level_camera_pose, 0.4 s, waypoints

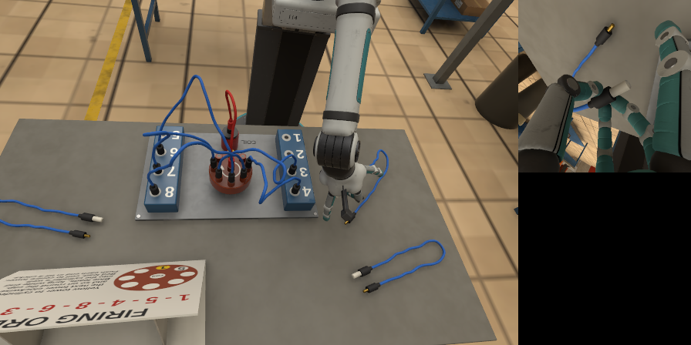R 304 626 373, 44 88 19, -55 9 83, 17, tips 0 -17 146, 89 -29 145, 10 13 145, -9 14 146, -89 -29 145. Base. Camera 1537, 10 84 54, 99 -12 0
R576657343544588519445509583017t500500500i500500500m500500500r500500500l500500500 B500500500

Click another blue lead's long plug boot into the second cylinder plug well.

R574657344559579515475501597003t500511494m497492496r503491496
